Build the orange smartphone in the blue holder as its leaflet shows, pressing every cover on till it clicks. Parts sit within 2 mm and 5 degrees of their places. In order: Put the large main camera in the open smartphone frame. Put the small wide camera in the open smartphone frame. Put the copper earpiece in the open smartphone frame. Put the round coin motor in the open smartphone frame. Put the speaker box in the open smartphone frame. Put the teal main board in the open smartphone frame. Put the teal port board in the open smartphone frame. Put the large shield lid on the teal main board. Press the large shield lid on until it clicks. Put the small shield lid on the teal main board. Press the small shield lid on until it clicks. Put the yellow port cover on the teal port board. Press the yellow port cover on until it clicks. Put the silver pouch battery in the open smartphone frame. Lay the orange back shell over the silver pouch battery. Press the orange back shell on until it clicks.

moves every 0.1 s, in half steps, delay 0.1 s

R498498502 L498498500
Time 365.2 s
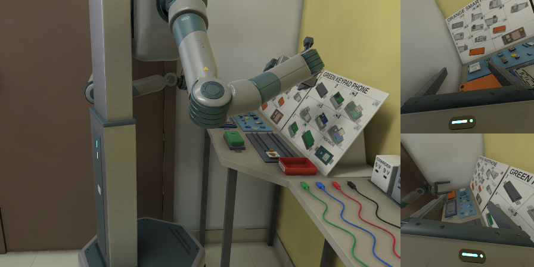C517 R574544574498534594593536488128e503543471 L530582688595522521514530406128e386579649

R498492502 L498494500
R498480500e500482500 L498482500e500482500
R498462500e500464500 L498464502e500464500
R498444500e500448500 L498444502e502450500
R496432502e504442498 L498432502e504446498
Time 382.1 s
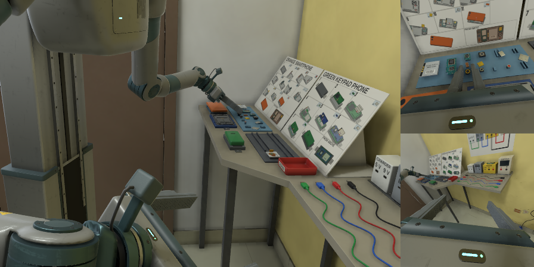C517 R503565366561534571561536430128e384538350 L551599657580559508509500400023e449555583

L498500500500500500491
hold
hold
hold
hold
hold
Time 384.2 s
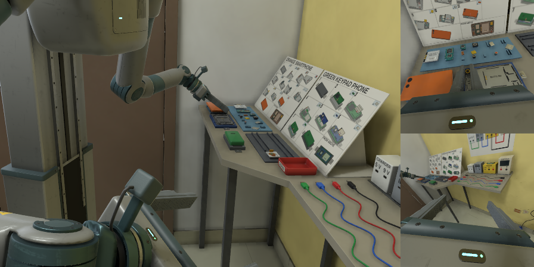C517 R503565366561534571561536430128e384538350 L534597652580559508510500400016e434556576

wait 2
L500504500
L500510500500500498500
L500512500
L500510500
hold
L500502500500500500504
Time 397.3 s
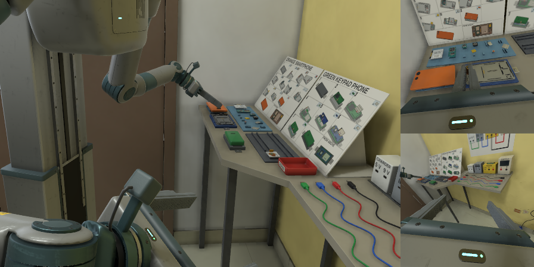C517 R503565366561534571561536430128e384538350 L525592651581558509511500401009e428555573

L490530499
hold
L500508500
hold
hold
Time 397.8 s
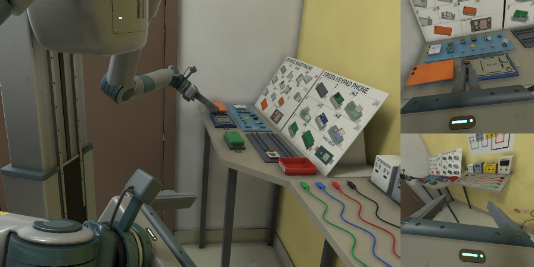C517 R503565366561534571561536430128e384538350 L523597651581558508510500400009e427556572

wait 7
L500504502
L500510502
L502512502
L502510500
L500506500
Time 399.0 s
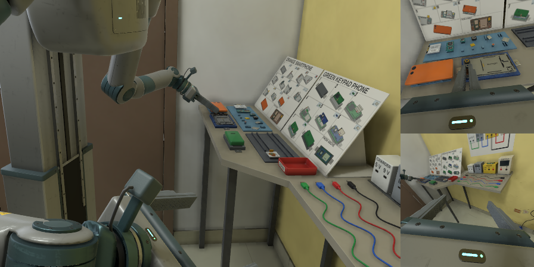C517 R503565366561534571561536430128e384538350 L523598651581558508510500400009e427556572

L498504500500500500505
hold
hold
hold
hold
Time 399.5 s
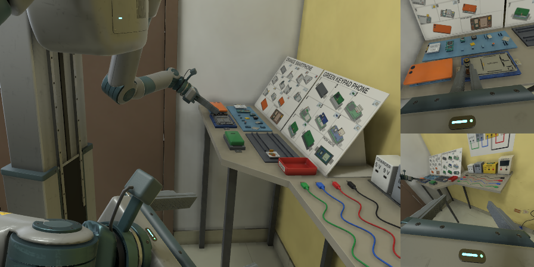C517 R503565366561534571561536430128e384538350 L523599651581558508510500400014e427556572

hold
L500482500
L504464498500500500503
L520454483
L542454466
L566468445
L584482431
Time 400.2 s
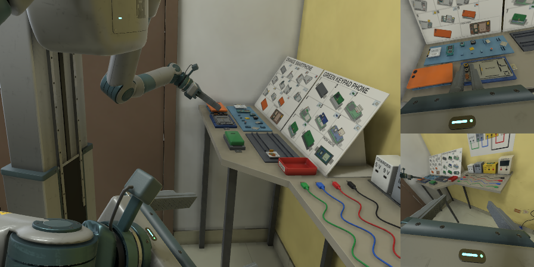C517 R503565366561534571561536430128e384538350 L526593649581558508510500400017e427556571

L593494424
L597498419498502500500
L597498421
L591500426
L571510443500500500500
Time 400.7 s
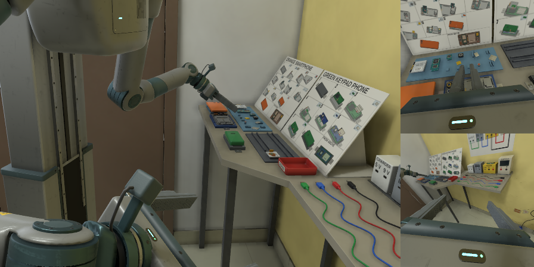C517 R503565366561534571561536430128e384538350 L544591634581558508509500400017e435561565

L547522460
L524524479
L509522491
L502516498
hold
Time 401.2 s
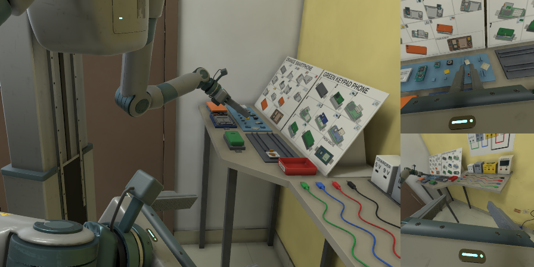C517 R504565366561534571561536430128e384538350 L554594625581558508509500400017e441564560

hold
hold
hold
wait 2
L498508502
L498516502500500502500
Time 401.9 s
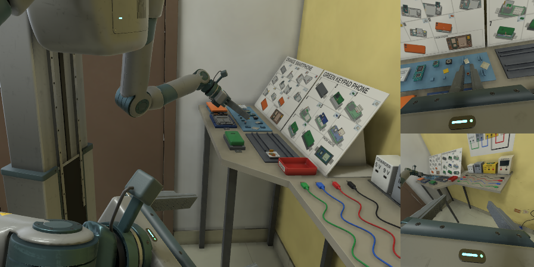C517 R503565366561534571561536430128e384538350 L554596625581558508509500400017e441564559

L498520502
L498518502
hold
L498506500
hold
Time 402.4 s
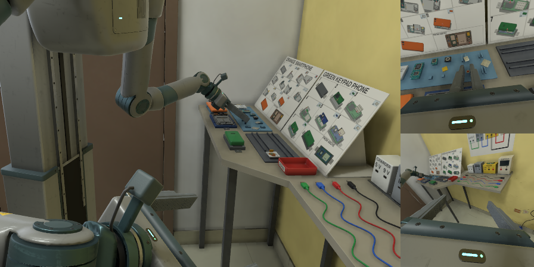C517 R503565366561534571561536430128e384538350 L554599625580559508509500400017e442564559

L498500500500500500492
hold
hold
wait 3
L500482500
L494466501
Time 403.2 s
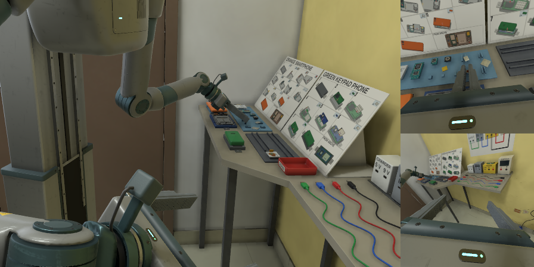C517 R503565366561534571561536430128e384538350 L554599625580559508509500400009e442564559

L473456495
L444458489
L413472479
L390484474
L380494473
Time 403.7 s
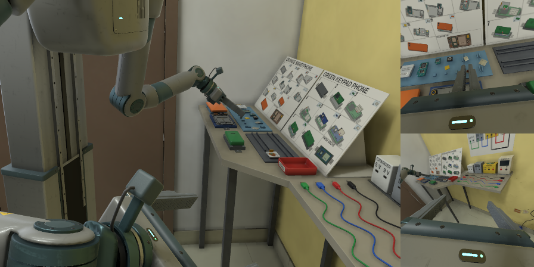C517 R504565366561534571561536430128e384538350 L547592624580559508510500400009e435563557

L384500474
L409514481
L440526487
L469530494
L488528498
